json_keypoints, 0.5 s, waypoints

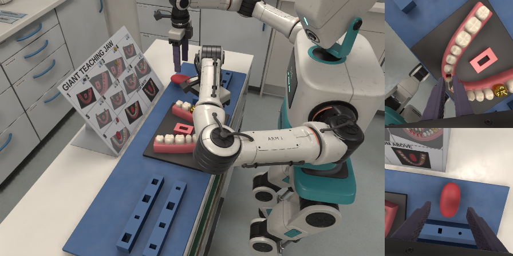R 539 -241 126, 0 0 -100, -13 -99 0, 76. L 381 82 109, 0 0 -100, 80 -60 0, 16. Base. Camera 298 786 799, 13 -70 -70, -98 -19 0
{"right": {"points": [539.3, -240.4, 246.1, 545.8, -193.3, 125.9, 532.8, -288.5, 126.3]}, "left": {"points": [380.8, 81.7, 229.2, 395.6, 71.2, 109.2, 366.7, 92.5, 109.2]}, "base": [0.0, 0.0, 0.000]}

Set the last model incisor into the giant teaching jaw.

{"right": {"points": [538.6, -240.4, 246.0, 545.5, -192.8, 126.1, 532.3, -287.9, 126.0]}, "left": {"points": [381.5, 82.1, 192.4, 389.8, 76.3, 72.4, 373.7, 88.2, 72.4]}, "base": [-0.1, -0.1, 0.000]}
